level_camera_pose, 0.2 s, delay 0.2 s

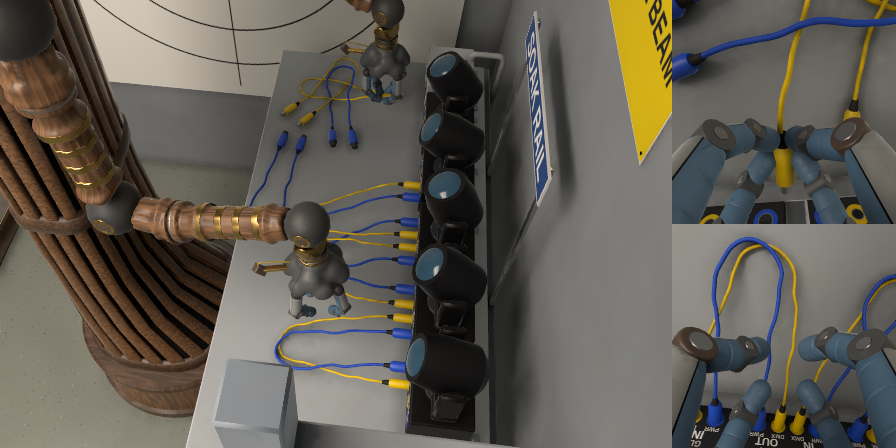R -11 1232 655, 9 100 0, 66 -6 75, 43, tips 0 -31 179, 32 0 179, 1 31 179, -31 0 179. L 153 1305 1344, 3 100 0, -53 2 84, 15, tips 0 14 177, 16 -3 177, 3 -20 177, -19 4 176. Base. Camera 1391, 1 82 57, 100 -2 0
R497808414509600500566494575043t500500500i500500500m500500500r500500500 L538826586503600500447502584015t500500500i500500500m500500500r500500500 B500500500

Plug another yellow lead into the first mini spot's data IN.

Rt500501499i500501500 L542826569508600499439506579001t500493496i490504495m496509495r508496496
